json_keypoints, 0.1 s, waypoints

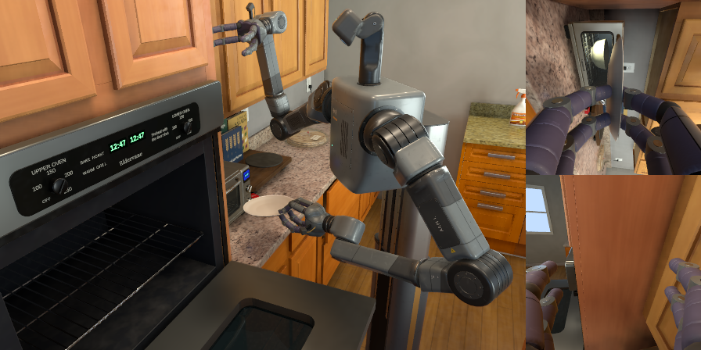R 420 -315 816, 78 61 -16, 63 -77 9, 151, tips 22 -87 176, 22 87 176, -22 87 176, -22 -87 176. L 262 -153 239, 58 -81 -10, 6 -9 99, 0, tips 22 7 175, 22 -10 174, -22 -10 174, -22 6 175. Camera 574 1078 956, -17 -90 -41, -98 20 -4
{"right": {"points": [327.0, -388.7, 835.5, 366.4, -249.2, 808.2, 473.9, -381.6, 824.5], "thumb": [22.1, -87.4, 176.0], "index": [22.1, 87.2, 176.1], "middle": [-22.1, 87.2, 176.1], "ring": [-22.1, -87.2, 176.1]}, "left": {"points": [193.1, -55.2, 250.8, 262.7, -153.4, 248.5, 261.6, -151.7, 228.6], "thumb": [22.1, 7.2, 174.7], "index": [22.1, -9.7, 174.3], "middle": [-22.1, -10.5, 173.5], "ring": [-22.1, 6.0, 175.3]}}

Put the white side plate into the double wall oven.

{"right": {"points": [327.2, -387.6, 835.7, 366.6, -248.2, 808.2, 474.1, -380.6, 824.5]}, "left": {"points": [214.0, 33.4, 261.3, 274.2, -70.8, 263.0, 273.7, -69.5, 243.0], "thumb": [22.7, -17.8, 159.8], "index": [22.1, 24.3, 155.2], "middle": [-22.1, 21.6, 155.6], "ring": [-22.1, -30.2, 151.3]}}
